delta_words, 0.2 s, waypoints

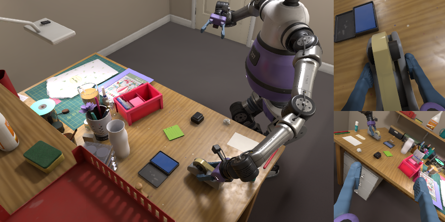R 223 677 1331, -35 28 -89, -93 -18 31, 100. L 122 893 598, -52 73 44, 65 0 76, 57. Camera 941, -2 68 73, 100 4 0

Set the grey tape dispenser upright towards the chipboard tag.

R away 1 L right 1 up 2 away 59 tipaway 0 close 10
